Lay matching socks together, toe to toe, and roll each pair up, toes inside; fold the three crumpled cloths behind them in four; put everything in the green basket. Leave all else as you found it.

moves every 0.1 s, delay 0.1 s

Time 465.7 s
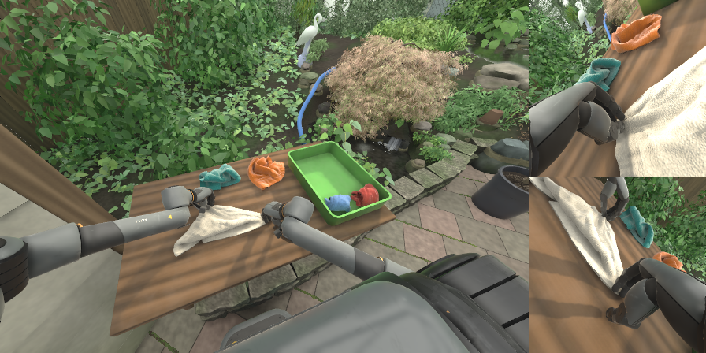C547 R511661340502600498434503575030t517523623i526570625m506570625r485570621e594608266 L442661360500600497473498404000t517458621i525442624m506442623r487445621e397566271

L501500501490498503500t501499500i500504499r500501500
L501500501493499502500t501500500m500501500r500502500e511487513
Rm500501500 Lt500502500i500502499
Ri500500499 L500500500499500501500t500502501i500501500
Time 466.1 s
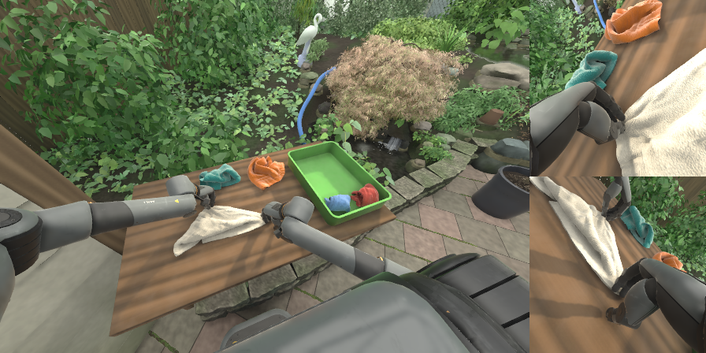C547 R511661340502600498434502575030t517523623i526570625m506570625r485570621e594608266 L442661360497599484476484404000t517459622i524443624m506442624r487446621e402559278

Rm500501500 Lt500502501m500500501
Lt500502501m500499500
L500500500499500500500t500502501i500499500m500499500r500499500
Ri500500501 L500500499498499500500t500504501i500497500m500497500r500495500
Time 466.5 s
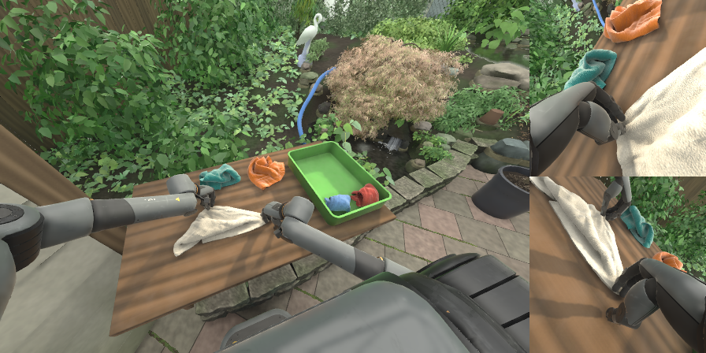C547 R511661340502600498434503575030t517523623i526570624m506570624r485570621e594607266 L442661360496598483477482404003t517462623i524443624m506442624r487447621e403558278

L500499498497498500500t500507501i501494501m500495501r499492500
L500498497496498501500t500511501i501490501m500492501r499487500
L500498496496498501500t500506500i501494500m500496500r499492500
L500499496496497501500t500508500i501491500m500493500r499490500
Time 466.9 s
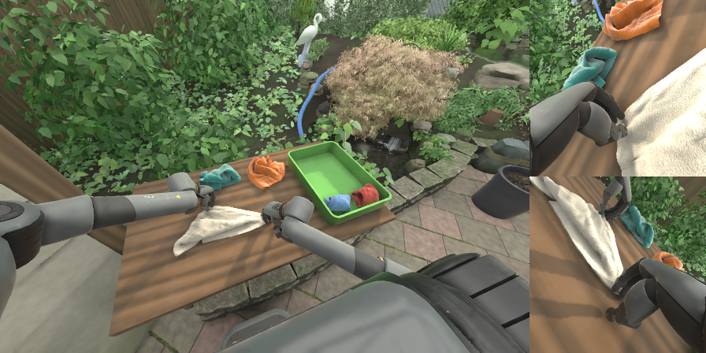C547 R511661340502600498434503575030t517523623i526570625m506570624r485570621e595607266 L442660359496598479479478405014t517468624i525438625m506437625r486440621e404557279

L499499497496497501500t500502500i500497500m500498500r500497500
Ri500501500 L499499497497498501500t500507500i501491500m500493500r499493500
L499499496499498500500t500503500i500495500m500497500r500497500
L500500496500498500500t500508500i501490500m500492500r499492500
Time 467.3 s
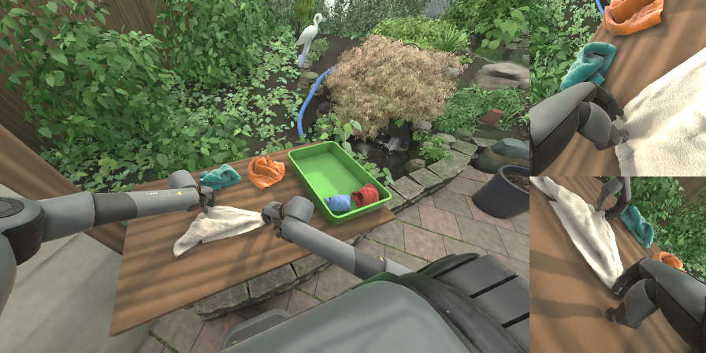C547 R511661340502600498434503575030t517523623i526570625m506570624r485570621e594607266 L442660357496596473483473405027t517475624i526431625m506432625r485431621e404556280

L500501496501498500500t500503500i500496500m500497500r500498500
L500501495502498500500t500508500i501491500m500493500r499493500
L499501495503497499500t500503500i500495500m500497500r500497500
L499501495504498499500t500508500i501490500m500491500r499492500
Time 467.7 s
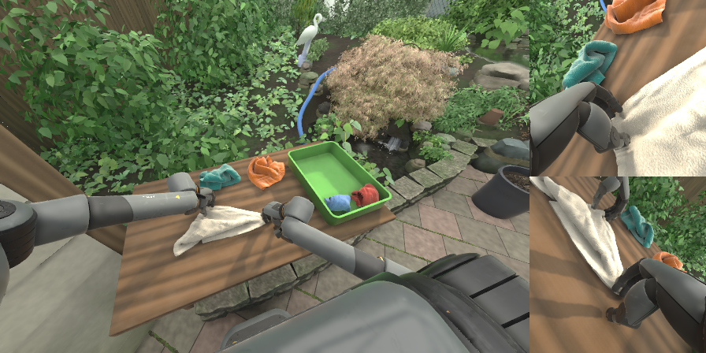C547 R511661340502600498434503575030t517523623i526570625m506570624r485570621e594607266 L442659355497597475486475404040t517481624i526423625m506425625r485425621e402556278

L500501496504499500500t500503500i500495500m500495500r500497500
L500501497504499500500t500508500i501491500m500490500r499493500
Rm500500501 L500502498505499499500t500507500i501491499m500490499r499493500
L500502498506499499500i501492499m500490499e494505493
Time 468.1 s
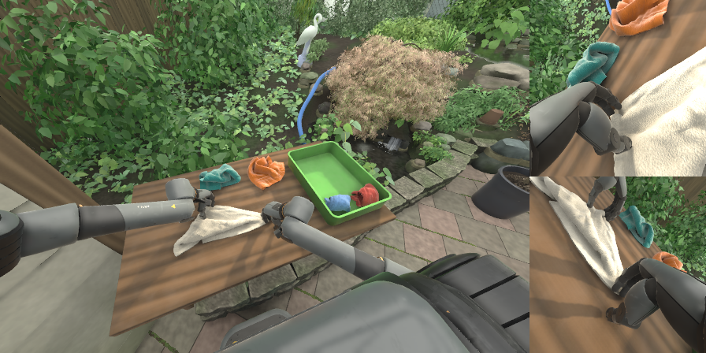C547 R511661340502600498434503575030t517523623i526570625m506570624r485570621e595607266 L442659353498598481488481403054t517487624i527415625m506418625r484419621e399558275

L500503499506500499500m500493499
Ri500501501 L500503499506500499500
L499503499506500499500m500499500
L499504498507500499500t500499500i500502501m500499501r500502500
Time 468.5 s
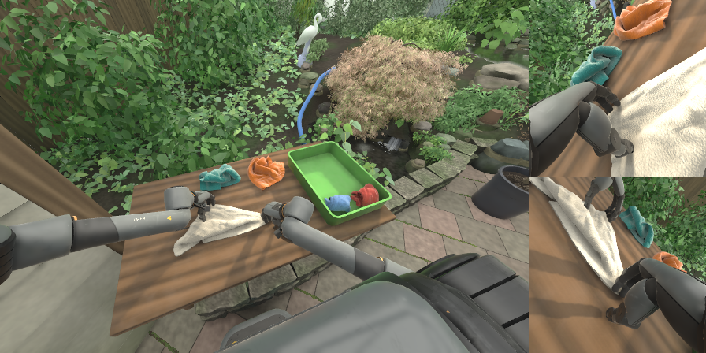C547 R511661340502600498434503575030t517523623i526570625m506570625r485570621e594607266 L442660353499599490488490401069t516493624i528408624m506408624r484413621e396561271

Rm500501500 L499504499506500499500t501494500i499507501m500502501r500503500
Ri500501500 L499503499505500500500t501487500i499510501m500505501
L499503499503500500500t501482498i499513500m500507500
L500502500t501487499m500506500r500503500
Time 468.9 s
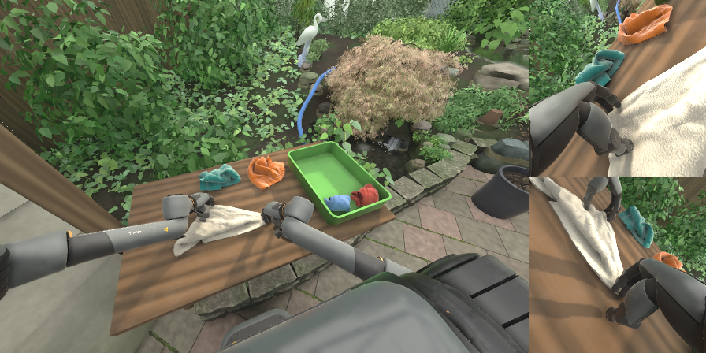C547 R511661340502600498434503575030t517523623i526570625m506570625r485570621e594608266 L441661353500600499488499401061t517488624i527413625m506409624r484415621e393566266

Lt500493499i499507500m500506500r501506500
Li500504500m500506500r501508500
Ri500501500 L500502500500500500500t500501500i500503500m500505500r501508500
Lm500504500
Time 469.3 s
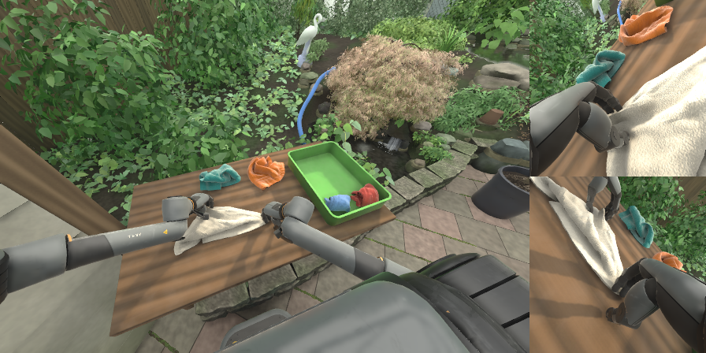C547 R511661340502600498434503575030t517523623i526570625m506570625r485570621e594607266 L441661353500600500488500401041t517477623i526422625m506417624r484420621e393567265

Lt500502500r500504500
hold
L500502501t500504501i500499500r500499500
Ri500501500 L500502502t500504501i500501500m500503500
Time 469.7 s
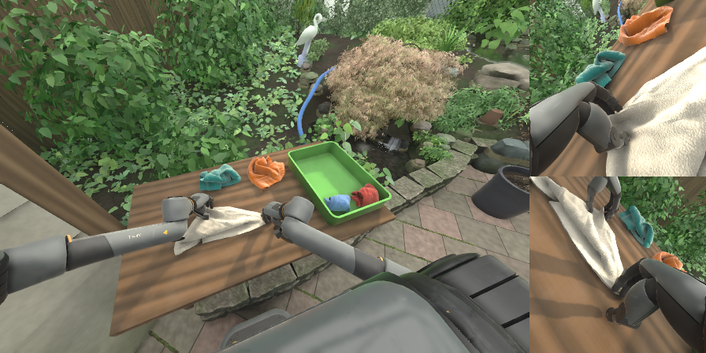C547 R511661340502600498434503575030t517523623i526570625m506570625r485570621e594608266 L441661353501600501488501401039t517478623i526423624m506420624r485427621e393567265

L500501502t499505501r500497500
L501502503t499499500i500503500r500503500
L501502503t500497500i500504500m500504500
L500502503t500495500i500504500m500504500r500506500
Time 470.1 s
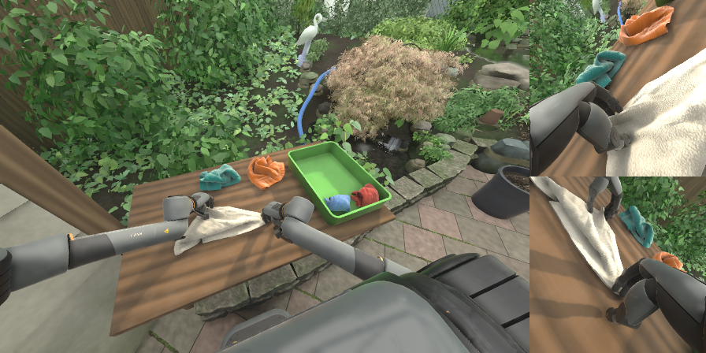C547 R511661340502600498434503575030t517523623i526570625m506570625r485570621e594608266 L442661354501600501488501401040t517481624i526426624m506423624r485426621e393567266

L500502503i500504500m500504500
L500502503t500496500i500504500m500504500r500503500
Li500504500m500504500
L500502502501500500500t500496500i500504500m500504500r500503500
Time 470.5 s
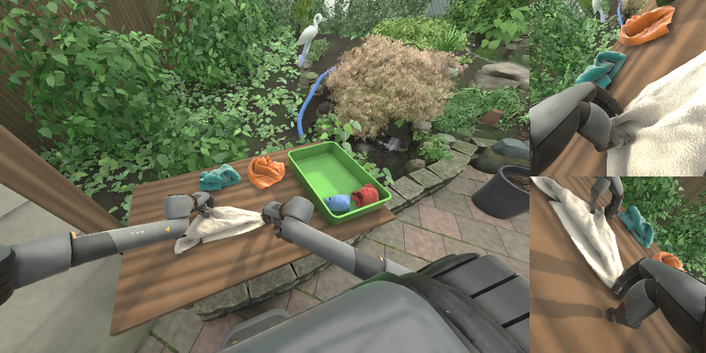C547 R511661340502600498434503575030t517523623i526570625m506570625r485570621e594608266 L442661355501600500488501401032t517477624i526430624m506428624r485431621e394567267

L500502503t500496500m500504500
Lt501496499m500501500r500504500
L500502502t501488498i500506499m500502500r500504500
Rm500499500 L500502503t502481495i499509498m500504499
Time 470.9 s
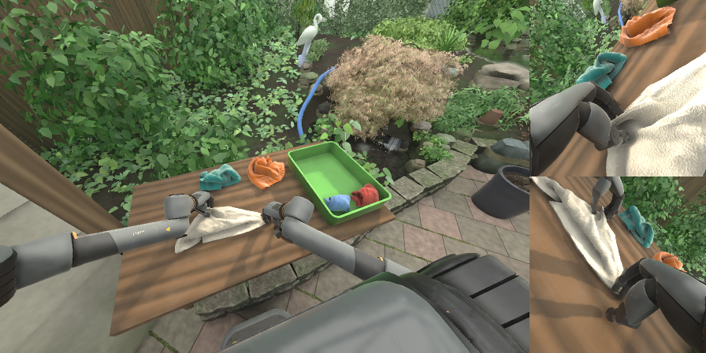C547 R511661340502600498434503575030t517523623i526570625m506570625r485570621e594608266 L442661355501600501488501401026t517474623i525433624m506432624r486434621e394568267

Lt502481495i499510498m500505499r500502500
L500501502t502486496i499508498m500505499r500503500
Li500506498m500504499r500504500
L500500501t501492497i499507498m500504499
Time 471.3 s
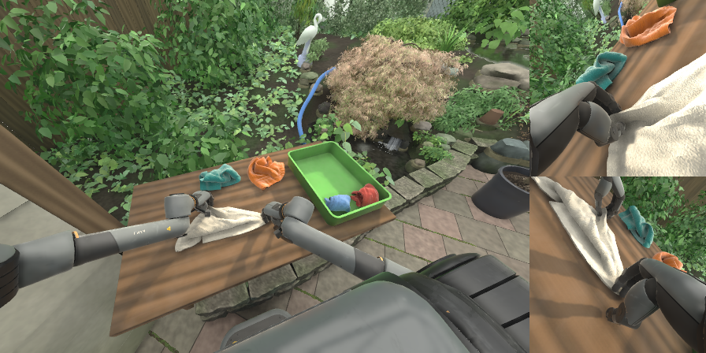C547 R511661340502600498434503575030t517523623i526570625m506570625r485570621e594608266 L442662356501600501488501401005t518460620i525440623m506437623r486438621e395568267

Lr500503500
Rm500501500 L500501501m500503500
L500501501t501492497i499508498m500503500
Lr500501500
Lt501489496i499509497m500504499r500502500
Lt501485494i499512496m500505498
Lt502484494m500505498
Lt502483493m500505498
Li499513495r500501500
Lm500506498
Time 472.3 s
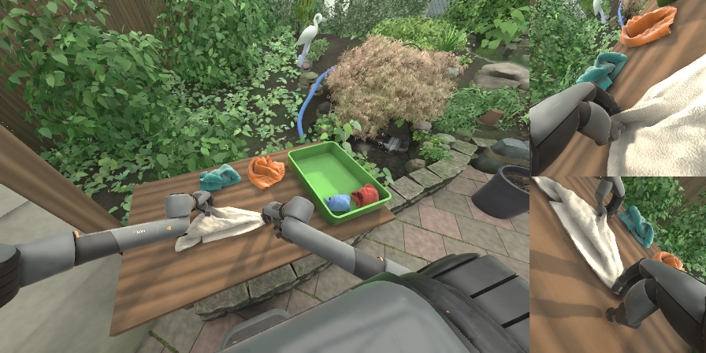C547 R511661340502600498434503575030t517523623i526570625m506570624r485570621e594608266 L442662356501600501488502401003t518459621i525441624m506440623r487443621e395568267

hold
hold
Rm500500501 Lt502483493r500501500
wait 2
Ri500500501 Li499514495m500506498
hold
Lt502482493
Ri500501500
Rm500501500 Lm500507498r500501500
L500499500t502482492
L500496500i499515494m500507497
L500493500t502481492m500507497
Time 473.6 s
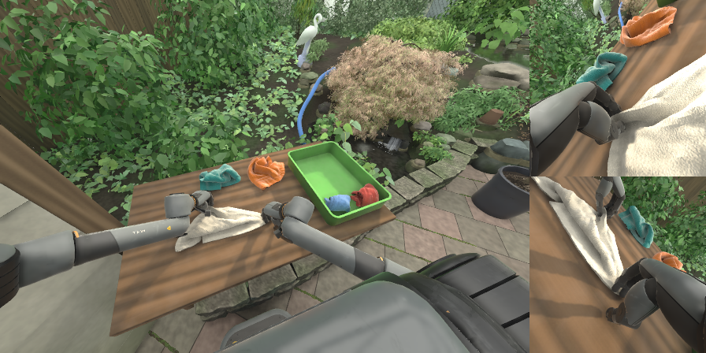C547 R511661340502600498434503575030t517523623i526570625m506570625r485570621e594608266 L442661356501600501488501401002t518459621i525440624m506440624r487445621e395568267

Rm500501500 L500491499
L501490499
L501490499r500501500
L501490499
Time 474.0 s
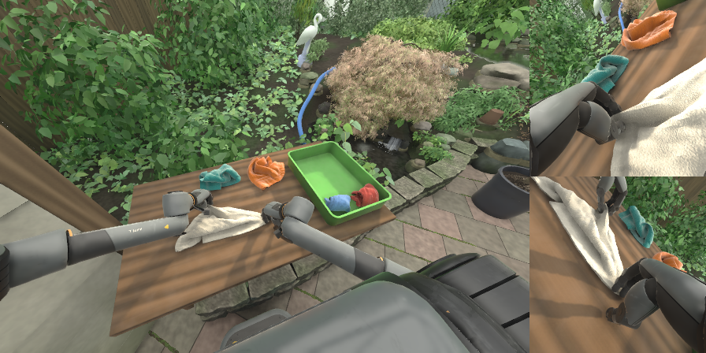C547 R511661340502600498434503575030t517523623i526570625m506570624r485570621e594607266 L442658356501600501488501401002t518459622i525440624m506440624r487446621e393566266

L500491499
L500493500
Ri500502500 L500495500
L500497500
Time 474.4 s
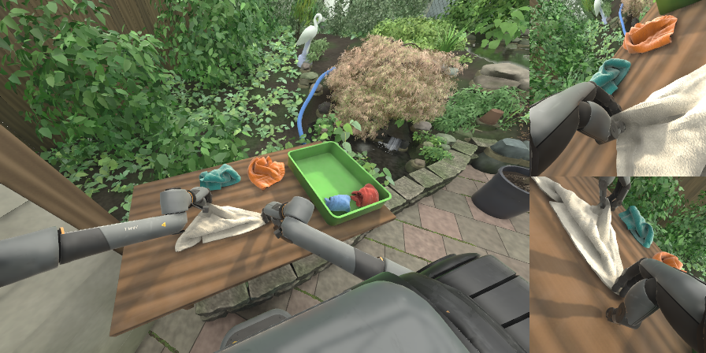C547 R511661340502600498434503575030t517523623i526570625m506570624r485570621e594608266 L442654355501600501488502401002t518459622i525440624m506440624r487447621e392563266

hold
hold
Rm500501500
R501499500499501499500i500502500
R500496500499503499500t500499500i500503500m500502500r500501500
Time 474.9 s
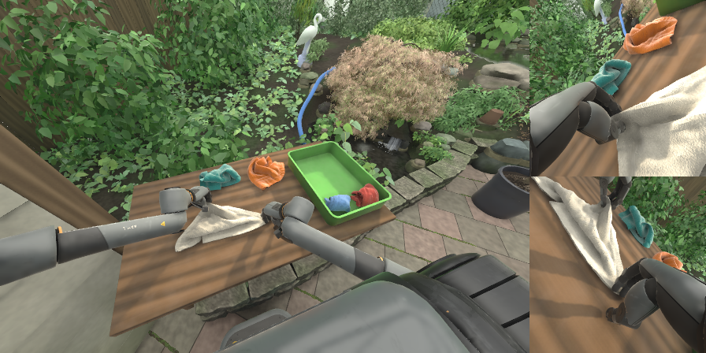C547 R511661340502600498434503575030t517523623i526570625m506570624r485570621e594608266 L442653355501600501488501401002t518459622i525440624m506440624r487447621e392562266

R499492500500504500500
R499490500500504500500r500502500
R499490499500505500500t500499500i500499500r500501500
R498492499500506500500t500499500i500499500r500501500
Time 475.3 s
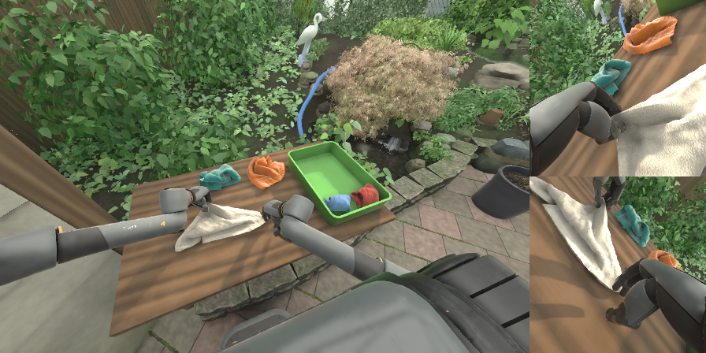C547 R511658340502600497439504579033t517522623i526573625m506572624r485572621e594608265 L442653355501600501488501401002t518459622i525440624m506440624r487447621e392562266

R497495500500507500500
R496496501500509500500t500499500m500501500r500501500
R494497502501512500500i500501500
R492498504501514500500t500499500
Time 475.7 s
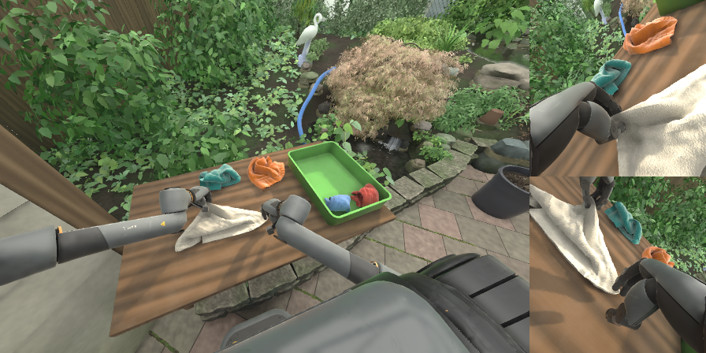C547 R509655340501600497449503586034t517522623i526572625m506572624r485573621e590610263 L442653355501600501488501401002t518459622i525440624m506440624r487447621e392562266

R490499505501516500500
R489498506502517501500t500499500r500501500
R490499506502516501500
R490499506502515500500t500499500i500501500m500501500
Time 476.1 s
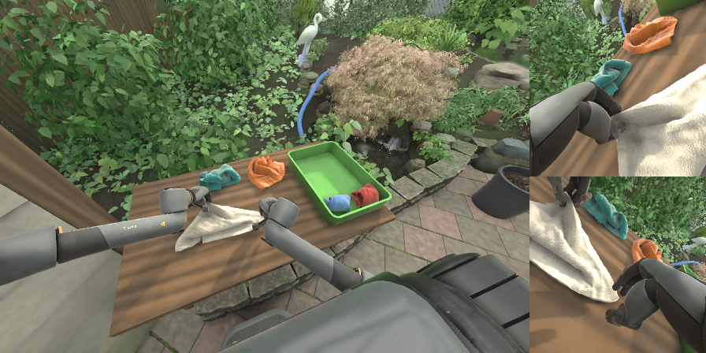C547 R505654342500600499471501596035t516521623i526573625m506573624r485573621e581615261 L442653355501600501488501401002t518459622i525440624m506440624r487447621e392562266

R491499505502514500500
R493500505502511500500
R495501503501508500500
R497501502501505500500
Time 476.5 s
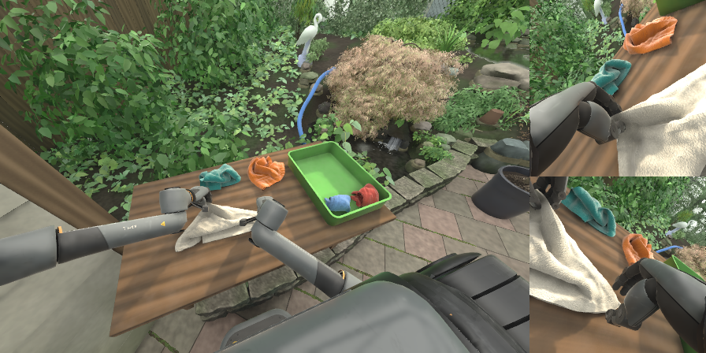C547 R501654345500600502490498599037t516520623i526574625m506574624r485574621e572618260 L442653355501600501488501401002t518459622i525440624m506440624r487447621e392562266

R499502501
R500503500
R500505500
R500507500
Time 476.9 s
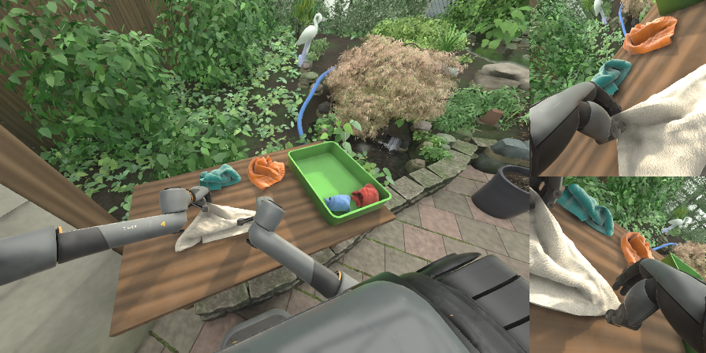C547 R501656345500600502493498600037t516520623i526574625m506574624r485574621e570619260 L442653355501600501488501401002t518459622i525440624m506440624r487447621e392562266

R500508500e503500501
R500508499e503500501
R500507499
R500507500
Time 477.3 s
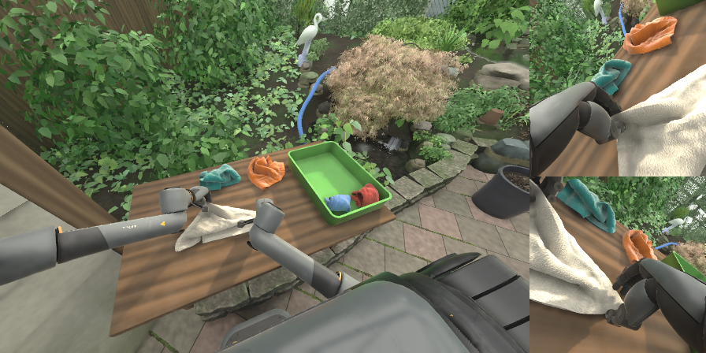C547 R501659345500600502493498600037t516520623i526574625m506574624r485574621e570619260 L442653355501600501488501401002t518459622i525440624m506440624r487447621e392562266

R500507500
R500505500
hold
hold
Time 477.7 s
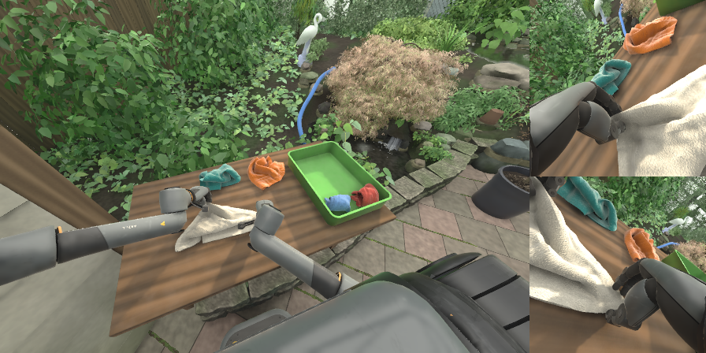C547 R501661345500600502493498600037t516520623i526574625m506574624r485574621e570619260 L442653355501600501488501401002t518459622i525440624m506440624r487447621e392562266

hold
R500502500
hold
Rt500501500i500498500m500498500r500498500
Rt501507500i500497500m500499500r500495500
Rt501514498i499493499m500497500
R500502501t502520496i499489498m500495499r500496500
Rt501517496i499489498m500494499r500496500
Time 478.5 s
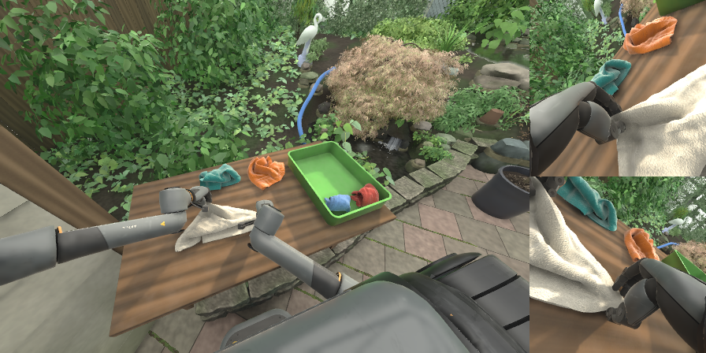C547 R501661345500600503493497600029t517526623i526571624m506572624r485570621e570619260 L442653355501600501488501401002t518459622i525440624m506440624r487447621e392562266

R501501501500500500500t501511497i499491498m500494499r500496500
R501501502t500506498i500494499m500494499r500495500
R500501502t500504499i500495499m500495500r500495500
R500501502501500500500m500496500r500496500
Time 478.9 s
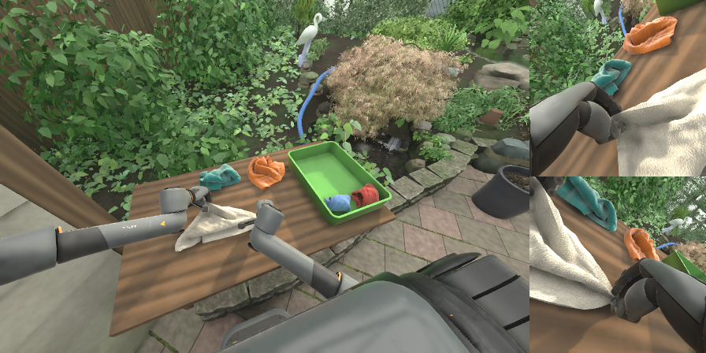C547 R501661346500600503493497600005t518542619i525561622m506565623r486565621e570619260 L442653355501600501488501401002t518459622i525440624m506440624r487447621e392562266

R500500502t501505499i500495499m500497500r500497500
R500501502t501506498i500495499m500497500r500497500
R500501502t501507498i499494499m500497500r500497500
R500500502m500497500
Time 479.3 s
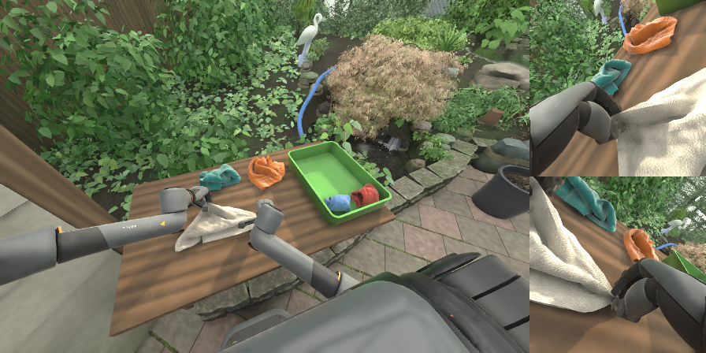C547 R501661347500600504493496600002t518542620i525560623m506561623r486561621e570619261 L442653355501600501488501401002t518459622i525440624m506440624r487447621e392562266

R500501502t501508497i499493498r500498500
R500501502501500500500t501509497i499492498m500497499r500498500
Rr500498500
R500501500t500508498
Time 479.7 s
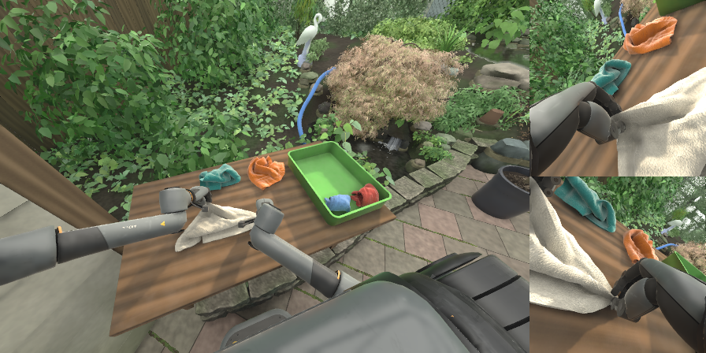C547 R501661347500600504493496600001t518542620i525559623m506559623r486558621e570619261 L442653355501600501488501401002t518459622i525440624m506440624r487447621e392562266

Rt500507498i499494498m500499500r500498500
Rt500504499m500500501
Rt500503499i500495499
R500500500499500500500t500499500i500497499m500501501r500501500
R500498500t499493502i500501500m500504501r500505500
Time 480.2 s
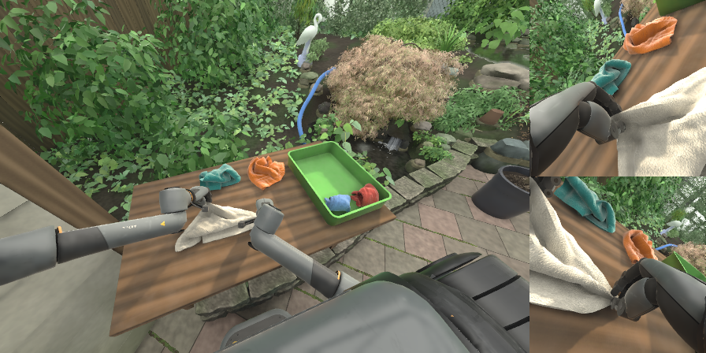C547 R501661347500600505493495600000t518542621i525559624m506558623r487556621e570619261 L442653355501600501488501401002t518459622i525440624m506440624r487447621e392562266

R500496500498500500500t499489502i500505500m500506501r499508500
R500494499t499490502i500505501
R500493499499500500500t500491501i501506501m500505501r499507500
R501494499t500496501i500503501r500503500
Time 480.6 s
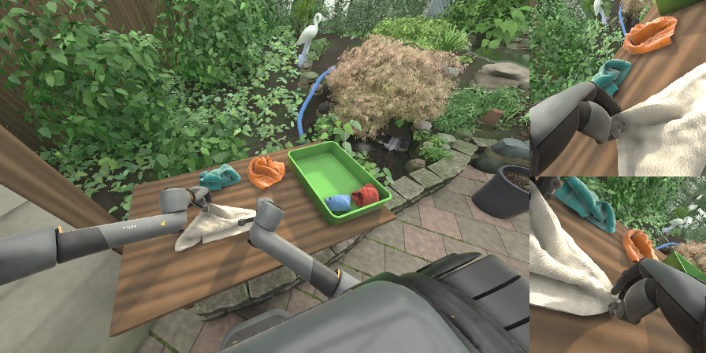C547 R501659347499600502493498600015t517532623i525563624m506563624r486563621e570619261 L442653355501600501488501401002t518459622i525440624m506440624r487447621e392562266

R500494500t500495500i500505500m500505500r500505500
R499495500t500498500i500502500m500502500r500502500
R498495500500499500500t500495500i500505500m500505500r500505500
R498496499t500498500i500501500m500501500r500502500
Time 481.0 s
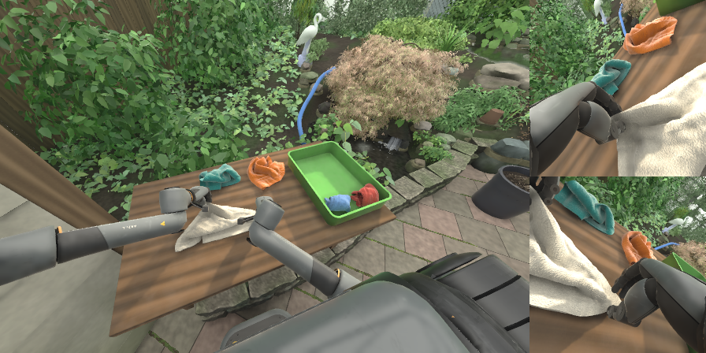C547 R500657347500600502493498600024t517527623i525567625m506567625r486568621e569619261 L442653355501600501488501401002t518459622i525440624m506440624r487447621e392562266

R497496499500499500500t500494500i500505500m500505500r500505500
R496495499500498500500t500498500i500501500m500501500r500501500
R496495499t500494500i501506500m500506500r500505500
R497496499500498500500t500498500i500502500m500502500r500502500
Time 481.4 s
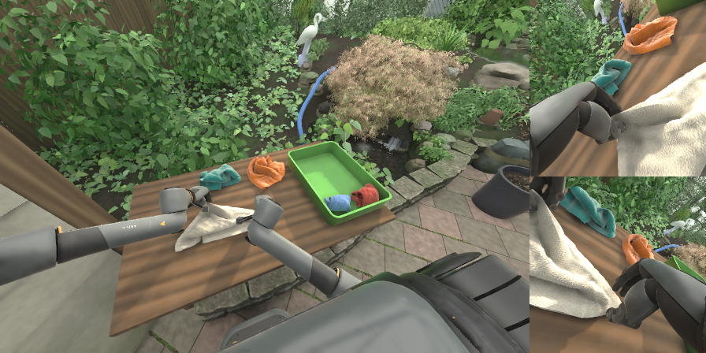C547 R499655347500600502490498600032t517522623i526571625m506571625r485571621e569619262 L442653355501600501488501401002t518459622i525440624m506440624r487447621e392562266

R496497499t500494500i501506500m500506500r499506500
R497497500500499500500t500498500i500501500m500501500r500502500
R497497500500499500500t500494500i501506500m500506500r499506500
R498497500
